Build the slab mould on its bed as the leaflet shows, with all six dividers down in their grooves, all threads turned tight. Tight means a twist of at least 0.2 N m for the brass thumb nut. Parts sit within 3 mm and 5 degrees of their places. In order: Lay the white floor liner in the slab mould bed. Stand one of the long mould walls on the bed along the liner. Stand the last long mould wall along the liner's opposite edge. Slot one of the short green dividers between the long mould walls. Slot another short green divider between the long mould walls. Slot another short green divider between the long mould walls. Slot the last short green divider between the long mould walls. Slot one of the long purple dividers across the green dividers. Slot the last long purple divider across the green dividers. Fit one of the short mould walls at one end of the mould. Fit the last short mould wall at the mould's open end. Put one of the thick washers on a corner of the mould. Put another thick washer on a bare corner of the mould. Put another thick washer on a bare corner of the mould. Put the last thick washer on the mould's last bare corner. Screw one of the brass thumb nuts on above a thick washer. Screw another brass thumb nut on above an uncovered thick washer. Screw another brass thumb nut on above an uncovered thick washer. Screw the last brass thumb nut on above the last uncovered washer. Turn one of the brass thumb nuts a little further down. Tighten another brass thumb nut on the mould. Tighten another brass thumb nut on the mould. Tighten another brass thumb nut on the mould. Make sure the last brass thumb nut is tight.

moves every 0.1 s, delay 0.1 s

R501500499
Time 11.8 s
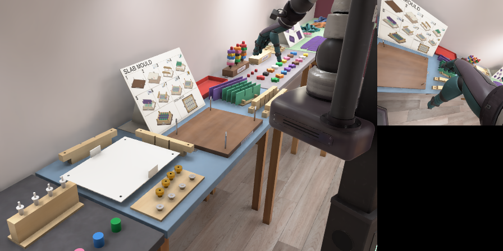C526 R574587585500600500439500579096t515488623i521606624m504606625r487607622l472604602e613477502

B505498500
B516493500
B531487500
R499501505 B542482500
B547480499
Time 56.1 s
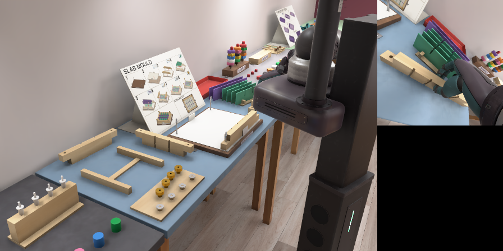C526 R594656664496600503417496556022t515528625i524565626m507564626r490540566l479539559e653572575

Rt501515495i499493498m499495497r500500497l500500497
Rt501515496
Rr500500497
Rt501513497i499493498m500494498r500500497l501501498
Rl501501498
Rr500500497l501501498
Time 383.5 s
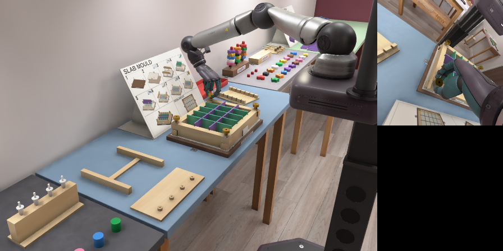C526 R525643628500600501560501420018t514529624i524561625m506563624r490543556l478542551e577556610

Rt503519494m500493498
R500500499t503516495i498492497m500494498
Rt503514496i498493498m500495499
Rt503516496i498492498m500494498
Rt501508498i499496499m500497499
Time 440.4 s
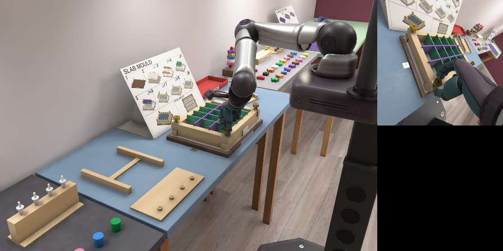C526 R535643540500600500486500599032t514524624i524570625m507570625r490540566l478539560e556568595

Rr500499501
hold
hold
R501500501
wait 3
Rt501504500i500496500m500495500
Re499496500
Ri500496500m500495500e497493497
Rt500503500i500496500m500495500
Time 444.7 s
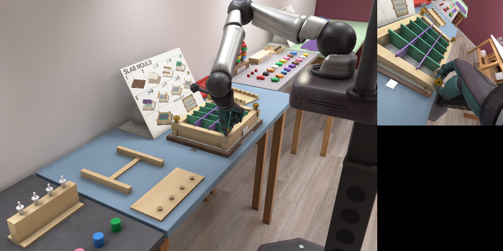C526 R534643540499600500551500586016t509531623i525560624m507562625r490543556l478541551e548546585

Rt517533485i495486494
R502500500500503500500
R502500500500513500500
R501500501500523500500
R500500501500523500500
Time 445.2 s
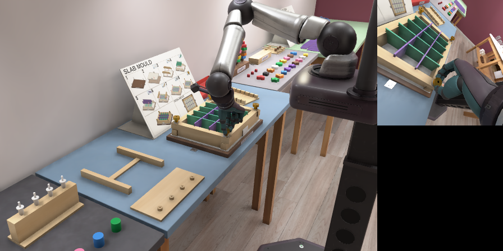C526 R535643539500600500560500580016t513530624i523562625m507560625r490543556l478541551e548547585

R500500502500517500500
Rt516533485i498483494m498484492
R500500501500505500500
hold
hold
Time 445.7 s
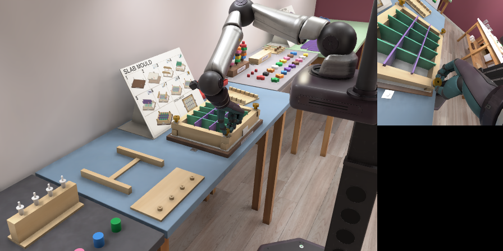C526 R535643539500600500571499570016t512530624i524562625m507560625r490543556l478541551e549548586

hold
R500500502500513501500
R500500502500523501500t517533484
R499500503500524501500
R499500504500517501500i496481492m499490494
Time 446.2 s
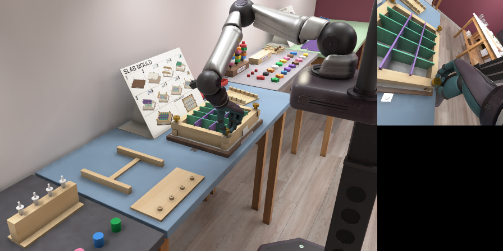C526 R535643539500600500581500558014t512531623i524563625m506557623r490543556l478541551e550549588

R499500504500510500500
hold
hold
Rt517531485m500493497
hold
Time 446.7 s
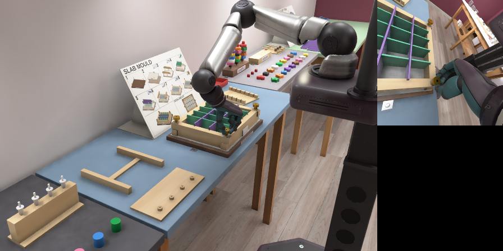C526 R536643538501600499587500549012t514532623i522564625m505554622r490543556l478541551e551550589

Rt512524491i499484494m500496498
Rt505509498i500495499m500499500
Rt500499500i500501500m500501500
Rt500497500i499503500m500504500
Rt502496500i499505500m500505500
Rt504492500i501509500m500513501r500498504l500499501
Rt505493501i502505500m501514502r500499504l500498505
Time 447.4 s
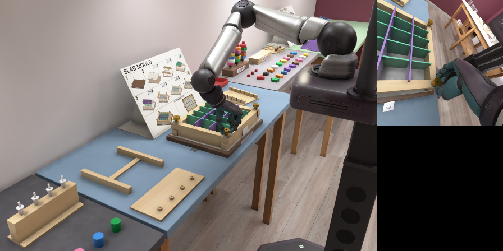C526 R535643540500600500588500548025t513526624i521569625m505562623r490542556l478541551e551550589

Rt504494501i502502500m502514502r500498507l500499504
Rt501499501m501505502l500499503
Rm500500501r500500504l501500502
Rt499502500m500497500r500500502
Rr500500502l501500502
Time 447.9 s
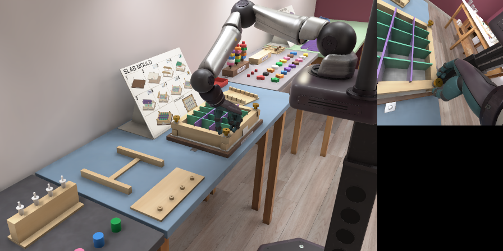C526 R535643540500600500588500548036t516521625i523571625m506573625r490541564l478540556e551550589

R501497500500499501500m500499500l500500502
R500484501500497501500r500500502e503493502
R498471502500492500500l500500502e504484501
R491468507500477500500e501472494
R484475511500461500500e496462483
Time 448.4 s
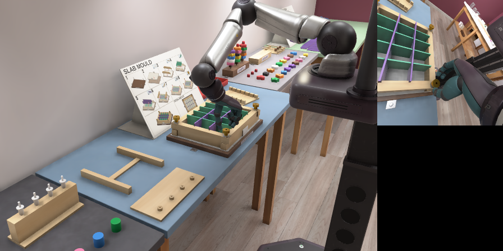C526 R533636541500600500582500557034t515522624i523571625m506571625r490541566l479539559e552545589

R479485513500450500500
R478493514501446500500
R477498515501446500500
R477500516500445500500
R477500516500445501500e517482509
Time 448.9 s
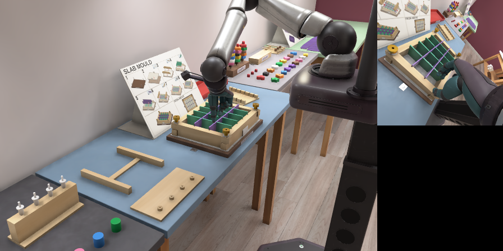C526 R523632547500600500516500599034t515522624i523571625m506571625r490541566l479540559e553532585

R478500516500445501500e523482514
R478499515500445501500e528482518
R478500515500445501500e533482520
R477500515500445501500e537483522
R477500515500445501500e541485523
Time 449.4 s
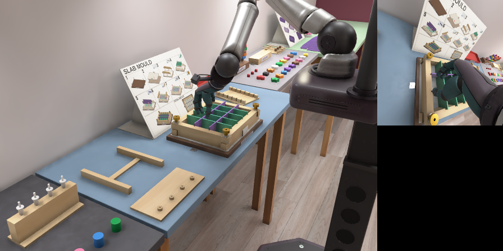C526 R512633553501600500437500577034t515522624i523571625m506571625r490541566l479540559e565524592

R478499515500445501500e541486520
R478499516500445501500e538486516
R478500516499445501500e528485507
R478501516499445501500e511480493
R477501516499445501500
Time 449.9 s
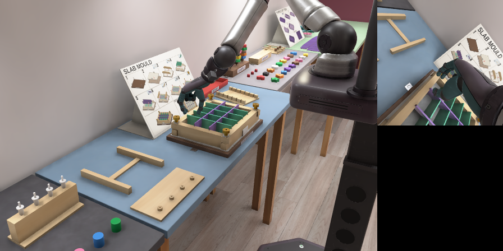C526 R501633560501600501400501496034t515522624i523571625m506571625r490541566l479540559e577517597

R476499515499445501500
R475498515499445501500
R477500515499447500500
R484507514499456500500e468521489
R490512511500468499500e474526497
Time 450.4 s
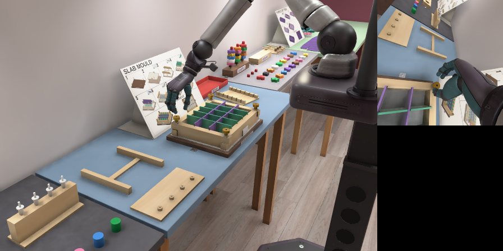C526 R490635566500600500432500427034t515522624i523571625m506571625r490541566l479540559e564514585

R495510506500481500500e484519500
R498505502e492511501
Re497504501
hold
hold
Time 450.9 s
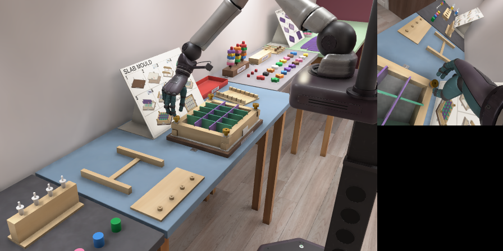C526 R489637567500600500441500419034t515522624i523571625m506571625r490541566l479540559e560519585

R500505500
R500511500
R500516499
R501516499
R501510500
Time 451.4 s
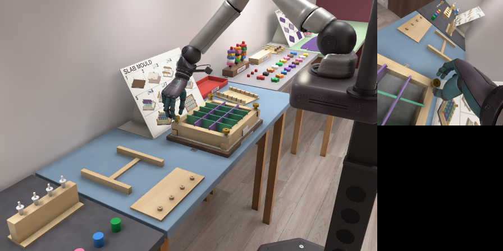C526 R489642567500600500441500419034t515522624i523571625m506571625r490541566l479540559e559523586

hold
R501500500500500500500
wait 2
Rt500505500i500495500m500495500
hold
Rt500505500i500495500m500495500
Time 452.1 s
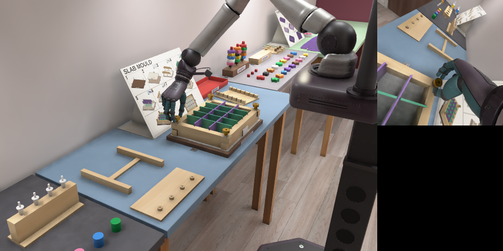C526 R489643567500600500441500419028t515525624i523568625m506568625r490541566l479540559e558524586

Rt500505500i500495500m500495500
Rt500499500i500495500m500495500
Rt500499500i500495500m500495500
Rt500502500i500499500m500499500
Rt501516496i499494498m500494497r500500498l500500499
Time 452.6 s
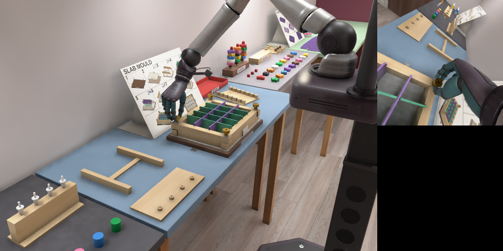C526 R489643567500600500441500419022t515525625i524563626m506563626r490541566l479540559e558523586

Rt503529490i498488495m499489494r500500497l500500497
Rt504536485i498483494m499484492l501500497
R501499500i498483493r500500497
R501499500m500484492r500500497l501501498
Rl500500498
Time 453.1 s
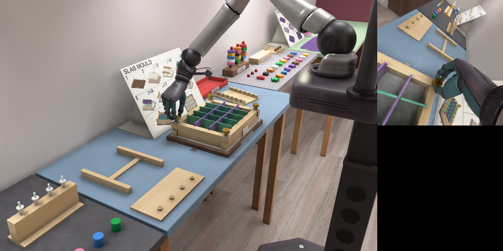C526 R489643567500600500441500419018t514529624i524562625m506562625r490541562l479540556e558524586

Rr500500497l500500498
Rt504527490i497487495m499487494l500500498
Rt504524491i497488496m499489495r500500497l500501498
R502500500l500501498
Rr500501497l500501498
R501500500500502500500
R501500500500512500500
R501500500500524500500
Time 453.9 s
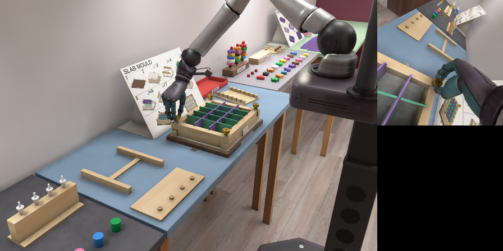C526 R489643567500600500435500424018t514529624i524562625m507562625r490541557l478541551e559523586

R501500500500540500500t504528490i498486495m499487495r499501499l500501499
R500500500500552501500t504527491m499488495
R501500500500559500500t505528489m499487494r499502499
R502500500500560500500t506534486i497485494m499486493
R502500500500554500500t506535485i497484494m499485493r500501500
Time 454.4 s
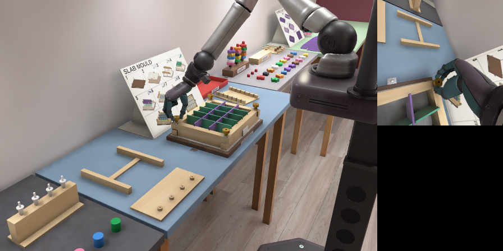C526 R489643567500600500401500485018t514529624i524561625m507561625r490543556l478542551e568523595

R502499500500547500500e506530519
R501499500500542500500
R501499500500539500500
R501500499501528500500
R501500499501515500500
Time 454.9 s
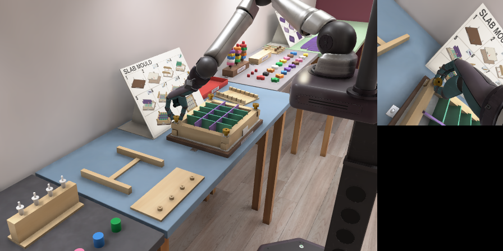C526 R489643567500600500412500547018t514529624i525561625m507562625r490543556l478542551e566532598

hold
hold
hold
R501499500500511500500t507534485m498483492e495507499
R501499500500522500500
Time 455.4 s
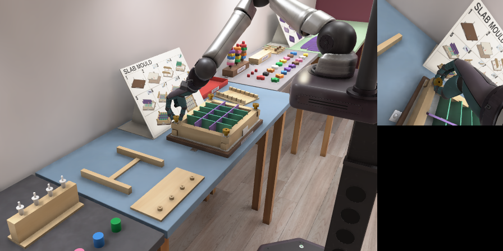C526 R489643567500600500417500556017t516530624i524561625m506562625r490543556l478542551e565533597

R501500500500523500500
R502499501500516500500
R502499501500508500500
hold
hold
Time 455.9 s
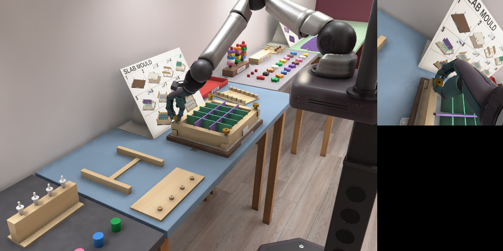C526 R488643567500600500429500571016t518531624i524560625m505562625r490543556l478542551e561535595

hold
R502500501500512500500t503532486
R502500501500522500500
R502500501500523500500
R503499501500516500500
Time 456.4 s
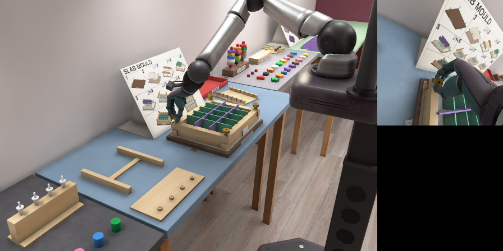C526 R488643567500600500446500584016t517530624i524560625m505562625r490543556l478542551e558537592

R503499501500509500500t502532486
hold
hold
hold
R503500501500512500500e494508497
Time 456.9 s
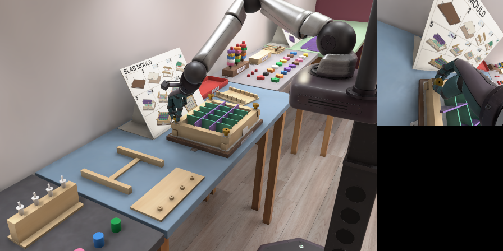C526 R488643567500600500451500587016t517530624i524560625m505562625r490543556l478542551e557537591

R503500501500522500500
R503500501500523500500
R503499501500516499500t501532486i496484493
hold
hold
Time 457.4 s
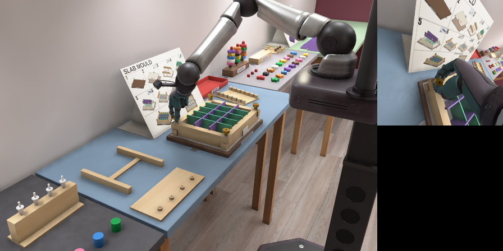C526 R488643567500600500474500596016t515530624i523560625m505563625r490543556l478542551e553540589

R504500501500501500500
R504500501500501500500
hold
R504500501500503500500
R504499501500512500500
R504499501500521500500
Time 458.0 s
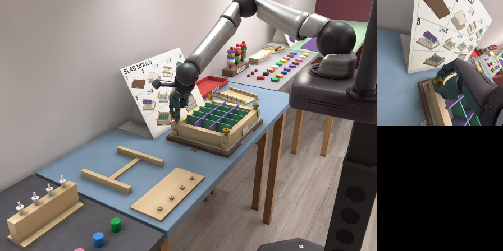C526 R488643567499600500479500598016t515530624i523560625m505563625r490543556l478542551e552541588

R504500501500522499500
R504500500500516499500
R504500500499509499500
Ri498485494m501481491
hold
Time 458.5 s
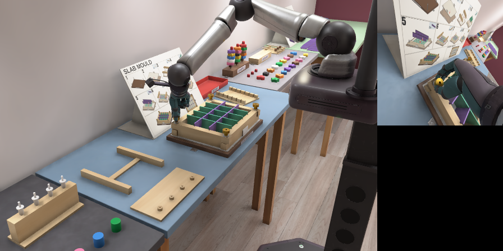C526 R488643567500600500500500600016t513530624i523560624m505564625r490543556l478542551e549543585

hold
R504499500500512500500
R504500500500522500500
R504500500500523500500e492514494
R504500500500516500500t508532486i497486494
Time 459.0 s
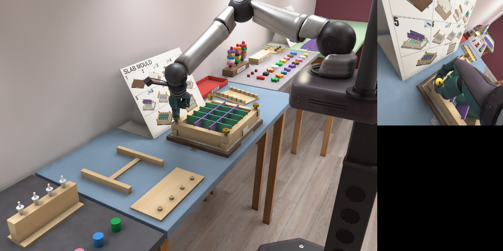C526 R488643567500600500519500598016t510531623i524559624m510564625r490543556l478542551e547546584

R505499500500509500500
Rt511533487
hold
Rt511533486i498487495
R504500499499500499500
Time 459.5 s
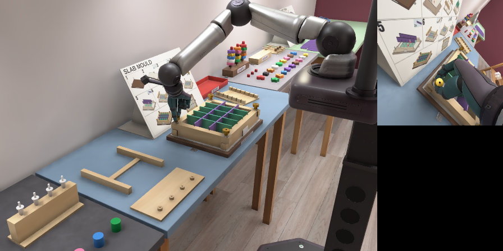C526 R488643567499600501526500596017t511530624i523559624m510564625r490543556l478542551e547547583

Rt512534485m496480490
hold
R504500499500502500500
R503500500500512500500
R503500500500522500500t512534485m495479490
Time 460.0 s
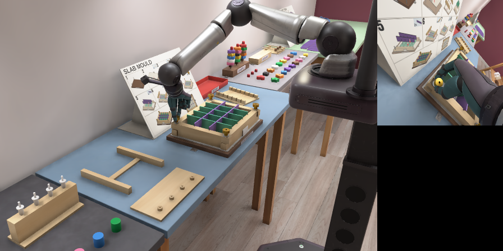C526 R488643567500600501530500595017t513530624i525559624m510564625r490543556l478542551e546548583

R503500500499522500500
R503500499499516500500
R503500499499509500500
hold
Rt513534485
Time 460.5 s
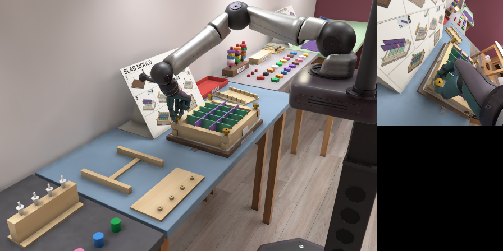C526 R488643567500600500550500587017t513530624i525559624m508564625r490543556l478542551e545551581

hold
hold
R503500499500512500500
R503500499500522500500
R503500499500523500500
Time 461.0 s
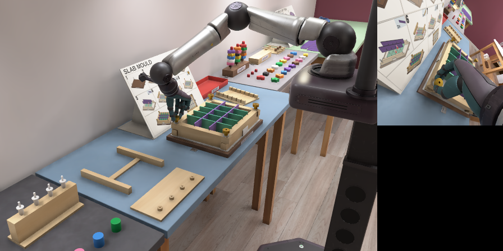C526 R488643567500600500559500580017t515529624i525559624m508564625r490543556l478542551e544552580

R503500499499517500500
hold
hold
R503500499500502500500t513535484
hold
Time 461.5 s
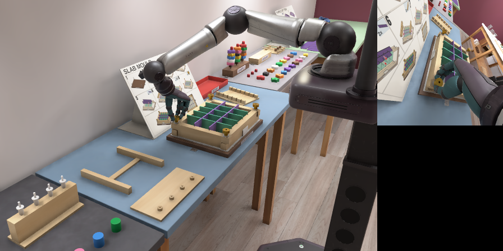C526 R488643567500600500570500571017t514530624i526559625m508563625r490543556l478542551e543554579

hold
R503500499499513500500
R503500499499523500500
R502500499500524500500
R502500499500517500500
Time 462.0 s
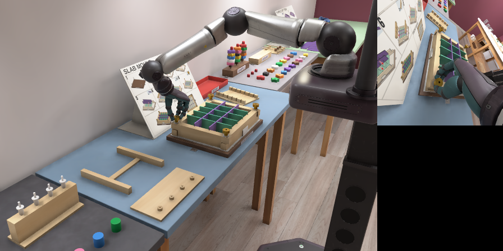C526 R488643567500600500581500559017t514529624i526559625m508563625r490543556l478542551e542556579

R503500498t510535484i495485494m497477489
Rt491520490m498482492
R498498496499501501500t490513494
Ri499487495
R497499495t491512494m498486494
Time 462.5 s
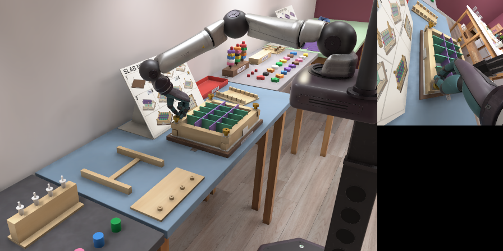C526 R490643569501600501587499549000t528552617i522555623m507556624r490543556l478542551e542557579

Rt494512494i499487495
Rt493503498i499494497m499493496r500499502l501499502
Rt492485505i500506501m499504499r500499504l501499503
Rt490471507i500514501m500513500r500497507l501498507
Rt489468508i501515502m500515501r500498508l500498504
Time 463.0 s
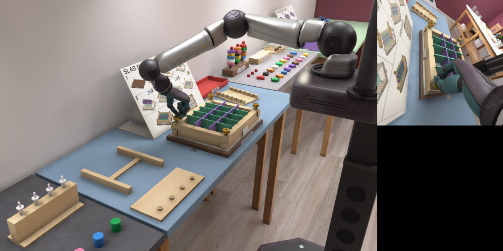C526 R489643569501600501587499549000t528548618i523563625m508563624r490541561l479540555e542557579

Rt487463507m499513501l500499503
Rt485462506m498505501r500500502l500500502
Rt482459505i500502500r500500501
Rt480456504m500499500r500500501
Rt478456503l500500501
